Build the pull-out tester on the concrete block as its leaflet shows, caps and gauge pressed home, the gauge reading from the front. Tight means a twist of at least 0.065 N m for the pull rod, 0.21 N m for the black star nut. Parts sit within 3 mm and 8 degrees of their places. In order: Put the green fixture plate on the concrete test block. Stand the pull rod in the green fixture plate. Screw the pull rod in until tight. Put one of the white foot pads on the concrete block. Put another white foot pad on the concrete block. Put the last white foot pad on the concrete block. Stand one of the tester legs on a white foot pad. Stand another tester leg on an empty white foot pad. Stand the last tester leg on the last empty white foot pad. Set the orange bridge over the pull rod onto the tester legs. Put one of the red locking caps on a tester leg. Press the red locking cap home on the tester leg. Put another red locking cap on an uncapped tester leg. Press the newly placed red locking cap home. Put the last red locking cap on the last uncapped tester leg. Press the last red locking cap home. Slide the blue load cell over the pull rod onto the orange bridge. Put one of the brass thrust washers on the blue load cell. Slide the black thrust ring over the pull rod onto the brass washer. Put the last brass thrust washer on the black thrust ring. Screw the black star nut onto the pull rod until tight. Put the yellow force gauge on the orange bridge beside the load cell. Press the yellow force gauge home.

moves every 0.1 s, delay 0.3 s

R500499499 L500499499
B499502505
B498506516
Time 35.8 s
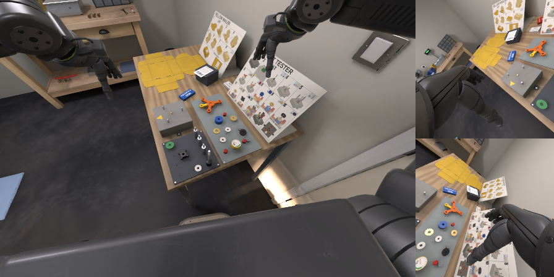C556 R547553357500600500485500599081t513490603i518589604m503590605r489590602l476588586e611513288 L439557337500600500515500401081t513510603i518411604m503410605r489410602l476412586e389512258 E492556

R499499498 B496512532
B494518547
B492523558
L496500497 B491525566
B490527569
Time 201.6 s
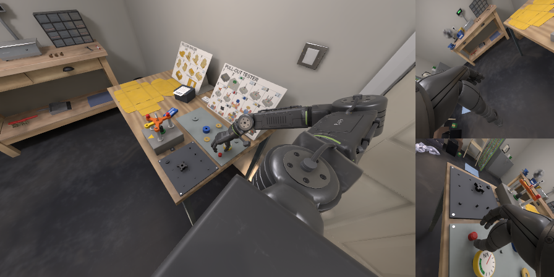C549 R521633352500600500400500503032t513517605i520561605m506562605r492534555l482533550e599553319 L388559269500600500575500433081t513510603i518411604m503410605r489410602l476412586e400515177 E452549

hold
hold
hold
R499499499
hold
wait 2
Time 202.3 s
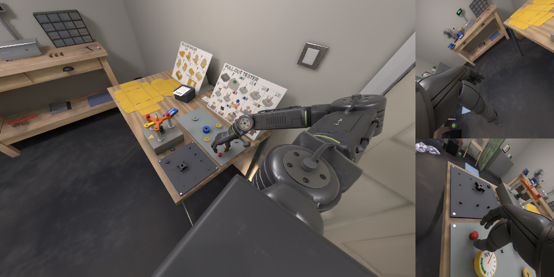C549 R521633352500600500400500503032t513517605i520561605m506562605r492534555l482533550e598553319 L388559269500600500575500433081t513510603i518411604m503410605r489410602l476412586e400515177 E452549

R500506499
R500512499
R500516499499501500500
R500517499t500503499i500498500m500497500
R500515499t500506499i500496500m500495500e492497511
R501511499t500505500e493496509
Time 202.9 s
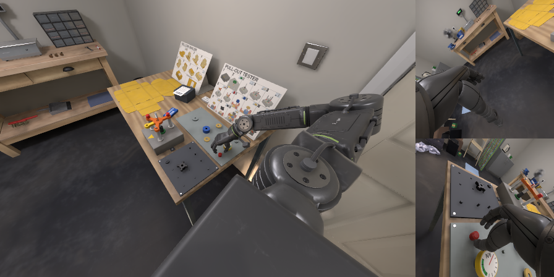C549 R521636353500600500400500503032t513517605i520561605m506562605r492534555l482533550e597553321 L388559269500600500575500433081t513510603i518411604m503410605r489410602l476412586e400515177 E452549

R500506499i500496500m500495500
Rt500503500i500496500m500495500
Rt500503500i500496500m500495500
Rt500504500i500496500m500495500
Ri500496500m500495500
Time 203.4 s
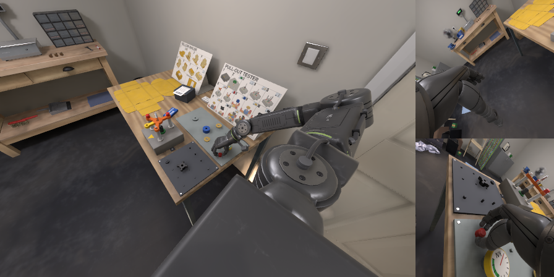C549 R521641352500600499400500504021t513523604i520557605m506555605r492534555l482533550e594552324 L388559269500600500575500433081t513510603i518411604m503410605r489410602l476412586e400515177 E452549

Rt499499500i499496500m499500500
Ri499496501
Rt500504499i499500500m500497499
Rt501510498i500499499m500494498r500500499l500500499
Rm500495499r500500497l501500498
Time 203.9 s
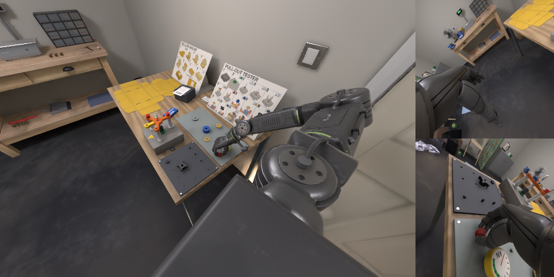C549 R521641352500600500400500504015t513524605i520551605m505551606r492534555l482533550e594552324 L388559269500600500575500433081t513510603i518411604m503410605r489410602l476412586e400515177 E452549

R501496499t501510497i500497498m500495498
R500489499i499496499l501500498
R498478499r500500498l501500498
R493467500i499496499m499494498r500500498
R481462503r500500498l500500498
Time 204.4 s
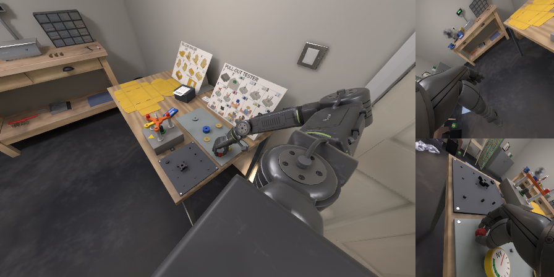C549 R521640352500600499400500504013t513526604i520552605m505551606r492534553l483533548e595552324 L388559269500600500575500433081t513510603i518411604m503410605r489410602l476412586e400515177 E452549

R464465507r499500498l500500498
R450470510t501510497m500494497r499500498
R442473511r500501498l500501498
R439474512i499495498
R439474512t500511497
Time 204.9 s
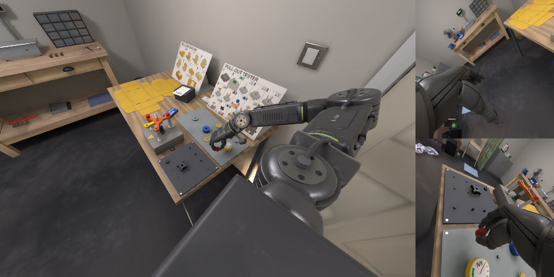C549 R513627354500600500400500504012t513526604i520551605m505550606r492534550l483533545e593550326 L388559269500600500575500433081t513510603i518411604m503410605r489410602l476412586e399515177 E452549

R439474512501500501500r499501499l500501499
R439474511t500512497
R439474511e450495528
R439474512r500501499e447492526
R439474512
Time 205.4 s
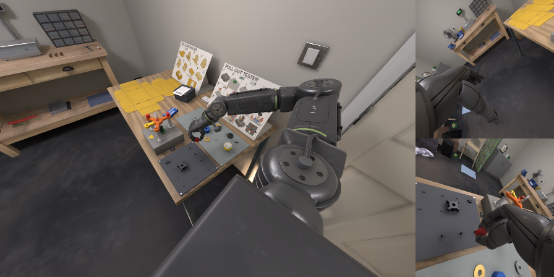C549 R487617360500600499400500504012t513526604i520551605m505550605r492535548l482534543e576551340 L388559269500600500575500433081t513510603i518411604m503410605r489410602l476412586e400515176 E452549

R440474512
R441474511
R444475511
R453483509
R466495506
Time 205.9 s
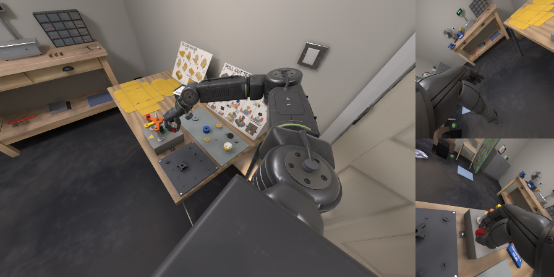C549 R462606365500600499400500504012t513526604i520551605m505550605r491536547l482535543e553548348 L388559269500600500575500433081t513510603i518411604m503410605r489410602l476412586e400515176 E452549

R480502503
R492504501
hold
hold
hold
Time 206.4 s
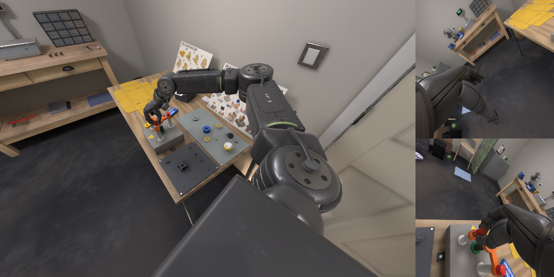C549 R445602368500600499400500504012t513526604i520551605m505550605r491536547l482535543e540547350 L388559268500600500575500433081t513510603i518411604m503410605r489410602l476412586e400515176 E452549

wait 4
R502499499
hold
Rt499511497m500493497l500501500
hold
hold
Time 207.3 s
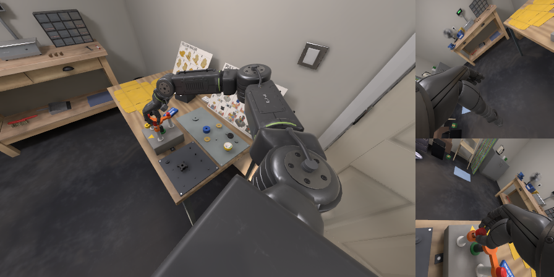C549 R445603369500600500400500504012t513526604i520551605m505550605r491536547l482535543e540547350 L388559268500600500575500433081t513510603i518411604m503410605r489410602l476412586e400515176 E452549

R500503498502500500500
R499506498504500501500e497499500
R499508498504500501500e497499500
R500508498
R501508498
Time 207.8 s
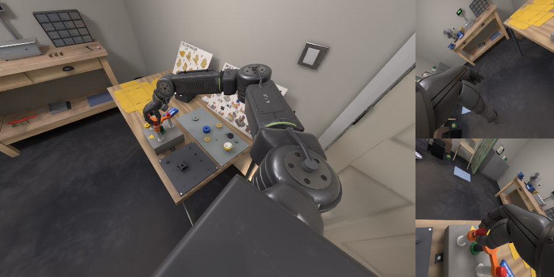C549 R445603368500600501400500504012t512526604i520551605m505550605r491536547l482535543e540547350 L388559268500600500575500433081t513510603i518411604m503410605r489410602l476412586e400515176 E452549

R501508499t500509498i500497500m500495498
R501506499t500503499i500499500m500498499
Rt500499500i500501500m500501500
Rt500499500m500501500
Rt500498500i500502500m500502500
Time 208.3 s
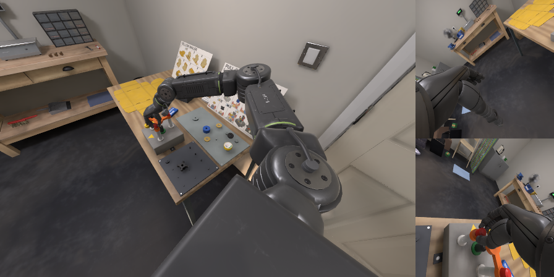C549 R445607368499600504400499504013t512526605i520551605m506550605r491536547l482535543e539548350 L388559268500600500575500433081t513510603i518411604m503410605r489410602l476412586e400514176 E452549

Rt500498500i500503500m500502500
Rt500495500i500506500m500507500r500499501l500499501
Rm500507500l500500502
Rr500499505l500499503
Rr500499504l501498505
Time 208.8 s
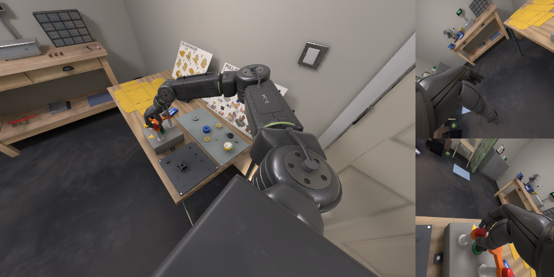C549 R445607368499600504400499504019t512523605i520554605m506553605r491536547l482535543e539548350 L388559268500600500575500433081t513510603i518411604m503410605r489410602l476412586e400514176 E452549

hold
Ri500501501r500498503l500500502
Rr500499503l500500501
Ri500501500r500500502l500500501
hold
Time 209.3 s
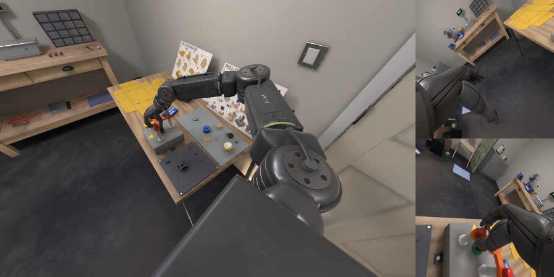C549 R445607368499600504400499504028t512519605i520559605m506559605r492534552l482533548e539548350 L388559268500600500575500433081t513510603i518411604m503410605r489410602l476412586e400514176 E452549

Rr500501501
Rl501500501
Rr500500501
hold
R500494499499500499500
R499484499497500499500
R494480500496500499500
R487484500
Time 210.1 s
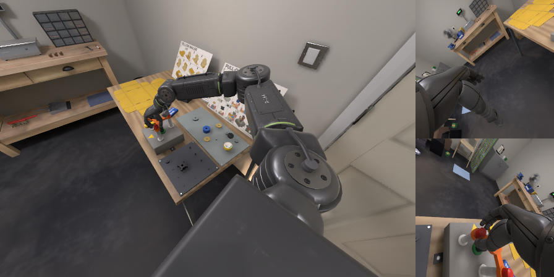C549 R445607368499600503400499504028t512519605i520560605m506560605r492534555l482533550e539548350 L388559268500600500575500433081t513510603i518411604m503410605r489410602l476412586e400514176 E452549

R485493500
R487499499
R493503499
R498505499
R500508499
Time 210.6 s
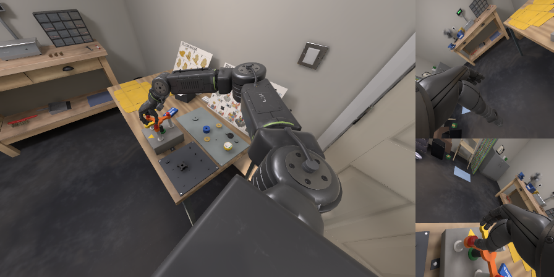C549 R440602368500600500400500504028t512519605i520560605m506560605r492534555l482533550e535547350 L388559268500600500575500433081t513510603i518411604m503410605r489410602l476412586e400514176 E452549

R501510499
R501515499
R501519500t501500500
R501521500
R501521501
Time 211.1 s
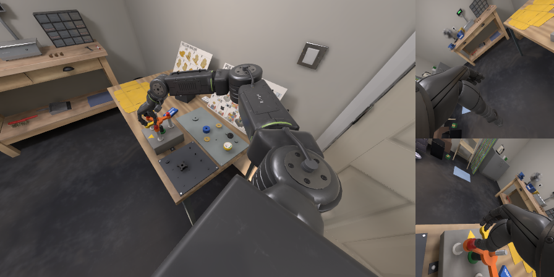C548 R439603369500600500400500504028t512519604i520560605m506560605r492534555l482533550e533548351 L388559269500600500575500433081t513510603i518411604m503410605r489410602l476412586e400515177 E452549

Rt502499501
Rt503499502
hold
Rt503498503
R501519501t504498503
R501513501
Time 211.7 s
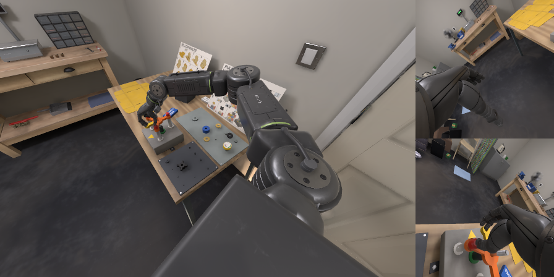C548 R438604370501600500400501504027t511520603i520560605m506560605r492534555l482533550e531548352 L388559269500600500575500433081t513510603i518411604m503410605r489410602l476412586e399515178 E452549

R501506501e504500501
R502500502e505497500
R502494501t504498501e505495500
R502483499t503498500e505493500
R505472499t502498500m500501500e507491500
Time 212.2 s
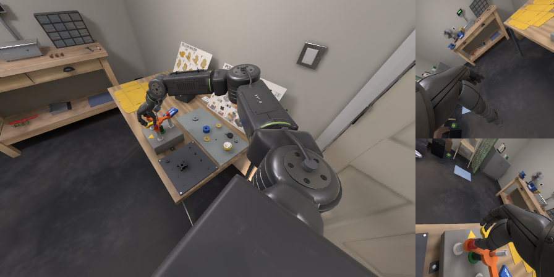C548 R439603369502600500400502504028t513519605i520560605m506560605r492534555l482533550e532547351 L388559269500600500575500433081t513510603i518411604m503410605r489410602l476412586e400515177 E452549

R517468504t498494499i500506500m500506500e516491500
R531476511t497489499i500511500m500512500e525494500
R544495519t497488499i500513500m500513500e534502499
R552514523e539508497
R557527525e541513495
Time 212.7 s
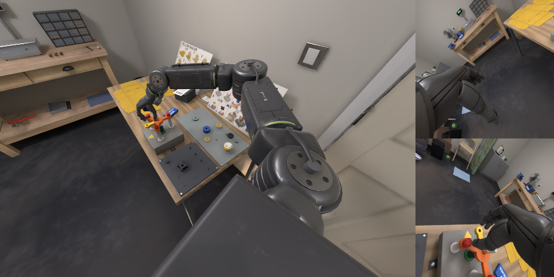C549 R444595370500600500400500504040t514513605i520565605m506566606r492534555l482533550e538544350 L388559268500600500575500433081t513510603i518411604m503410605r489410602l476412586e400515176 E452549

R558532524e538514494
R558532524e535514492
R558533524e531513492
R558533524e527512492
R558533524e524510492
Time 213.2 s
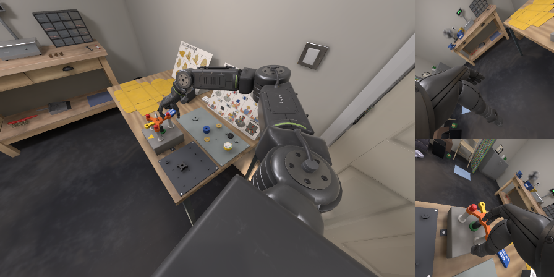C549 R466604380500600500400500504057t512505605i520574605m506574606r492534555l482533550e555549348 L388559268500600500575500433081t513510603i518411604m503410605r489410602l476412586e400515176 E452549

R558533524e519509493
R557533524
R552534522
R545534519
R530532512
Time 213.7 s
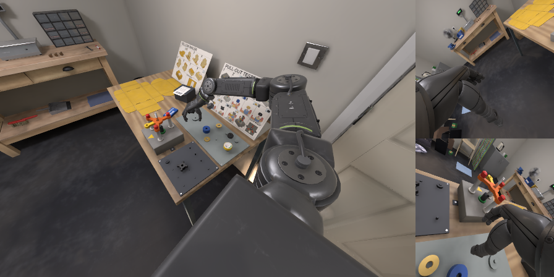C549 R491618391500600500400500504057t512505605i520574605m506574606r492534555l482533550e566553344 L388559269500600500575500433081t513510603i518411604m503410605r489410602l476412586e400515176 E452549

R517528506501499500500
R506518502
hold
hold
hold
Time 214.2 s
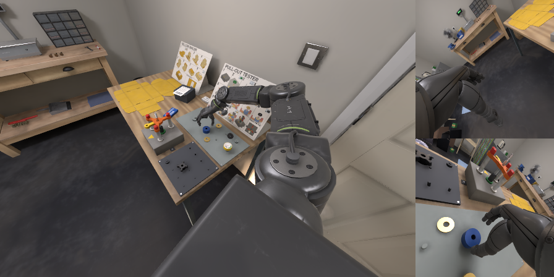C549 R503632397499600500400499503057t512505605i520574605m506574606r492534555l482533550e566558344 L388559269500600500575500433081t513510603i518411604m503410605r489410602l476412586e400515176 E452549

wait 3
R500499498
hold
hold
R500505498
R500512498500501500500
R500517498
R500518499t500503500i500497500m500497500
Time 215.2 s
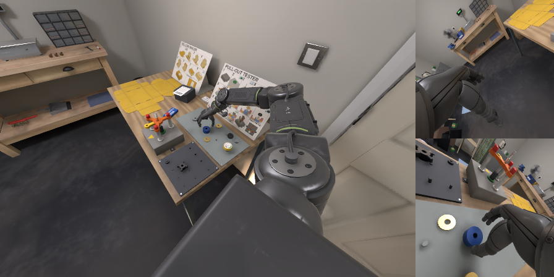C549 R503632397500600500400500503057t512505605i520574605m506574606r492534555l482533550e566558344 L388559269500600500575500433081t513510603i518411604m503410605r489410602l476412586e400515176 E452549

R499515499t500505500i500495500m500495500
R500511499t500505500i500495500m500495500
Rt500504500i500495500m500495500
Rt500504500i500495500m500495500
Rt500504500i500495500m500495500
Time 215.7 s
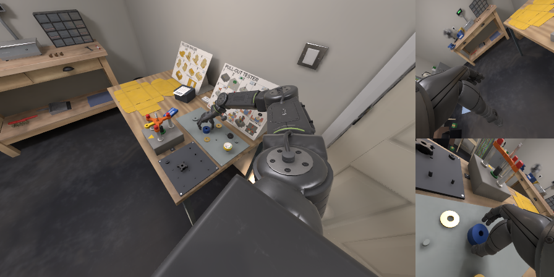C549 R503639397500600500400500504050t513508605i520571605m506571606r492534555l482533550e564561344 L388559269500600500575500433081t513510603i518411604m503410605r489410602l476412586e400515176 E452549

Rt500504500i500495500m500494500
Rt500500499i500498500m500494500
Rt500506500i500498500m500497499
Rt501514498i499495499m500496498r500500498l500500498
Rt501520496i499492498m499493497
Rt501518497r500500497l500500498
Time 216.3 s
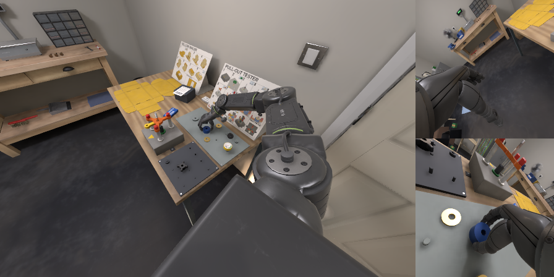C549 R503640397500600500400500504040t513511604i520564605m506563606r492534555l482533550e563562344 L388559269500600500575500433081t513510603i518411604m503410605r489410602l476412586e400515176 E452549

Rt501519496i499490498m500490497l500500498
R500495499r500500498
R500489499r500500498l501500498
R500482499
R500476498r500500498l500500498
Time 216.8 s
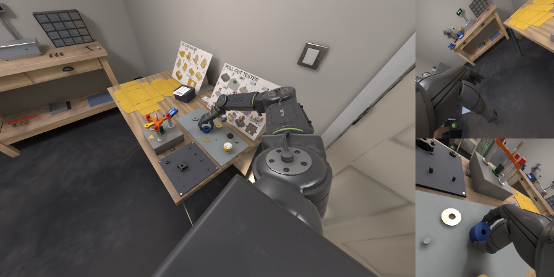C549 R503640396500600500400500504038t513514604i520564605m505564605r492533552l482533547e563562344 L388559269500600500575500433081t513510603i518411604m503410605r489410602l476412586e400515176 E452549

R495469497
R486461496500499500500r500500498l500500498
R474456493500498500500e497485504
R461457490500496500500e487486507
R451459487500496500500
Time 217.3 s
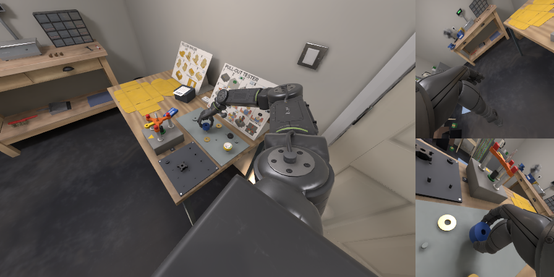C549 R501630396500600500400500504038t512514604i520564605m506564605r492533549l482533544e566558344 L388559268500600500575500433081t513510603i518411604m503410605r489410602l476412586e400515176 E452549

R447461486500495500500r500501499l500501499
R445461486500495500500
R446461486500495500500
R446461486500496500500
R446462486500496500500r499501500l500501500
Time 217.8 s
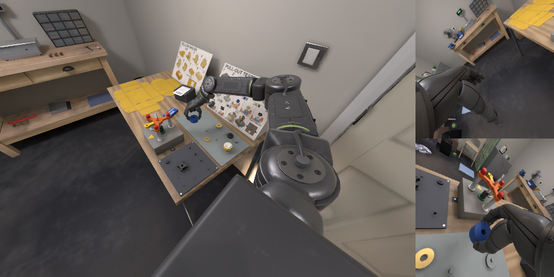C549 R482613392500600500400500498038t512514604i520564605m506564605r492534548l482534543e559552347 L388559269500600500575500433081t513510603i518411604m503410605r489410602l476412586e400515176 E452549

R445462486500496500500e457486507 Le500500500
R445462486500495501500e455484504
R446464486500495501500
R449469486500495500500r500501499
R458482488
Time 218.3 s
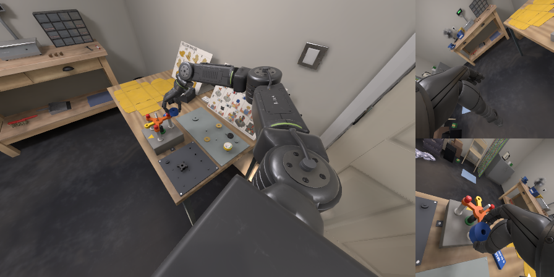C549 R459597386500600500400500491038t512514604i520564605m506564605r491535548l482535543e543547350 L388559268500600500575500433081t513510603i518411604m503410605r489410602l476412586e400514176 E452549

R473498492
R487508496
R497508498
hold
hold
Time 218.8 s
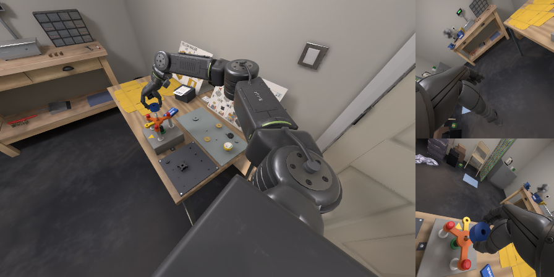C549 R443591383501600499401501487038t512514604i520564605m506564605r491536547l482535543e529545350 L388559268500600500575500433081t513510603i518411604m503410605r489410602l476412586e401514176 E452549

hold
R500499499
hold
hold
R502502498501500501500
R502506497
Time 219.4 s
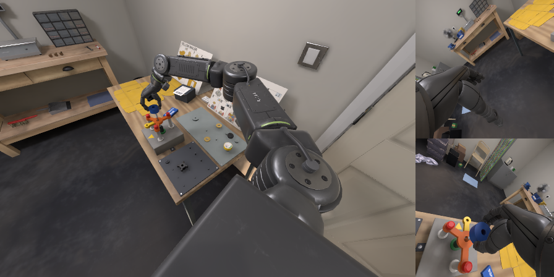C549 R443593383500600500401500487038t512514604i520564605m506564605r491536547l482535543e528546350 L388559268500600500575500433081t513510603i518411604m503410605r489410602l476412586e400514176 E452549

R502510498
R502511498
R501514499
R501517499
R501519499
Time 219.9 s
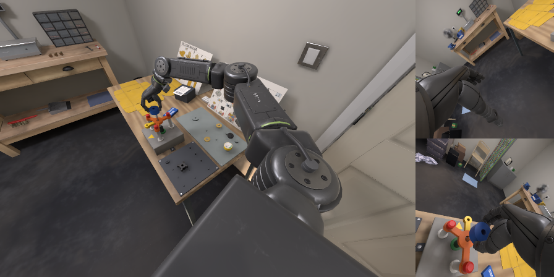C549 R443595382500600500401500487038t512514604i520564605m506564605r491536547l482535543e529547350 L388559268500600500575500433081t513510603i518411604m503410605r489410602l476412586e400514176 E452549

R501520499
R501518498
R501515498t501514498i499492499m500493498e497504499
R501509498t500505500i500497500m500497500
R500503499t500499500i500501500m500501500
